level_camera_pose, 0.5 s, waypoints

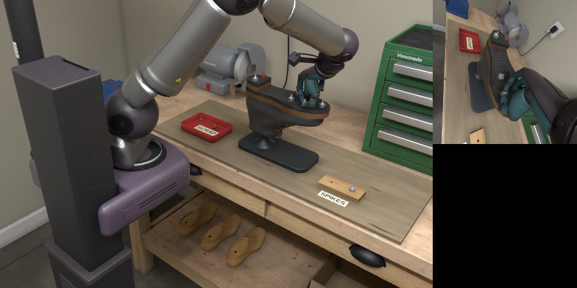R 251 515 1067, -1 100 -1, -21 0 98, 3, tips 17 33 107, 19 59 109, 7 44 63, -10 42 57, -22 41 52. Base. Camera 727, 1 51 86, 100 -1 0
R563629517499600499479500598003t500500500i500500500m500500500r500500500l500500500 B500500500

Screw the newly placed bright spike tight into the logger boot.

R562629516500600500573500568001t504525483i505476481m500501500
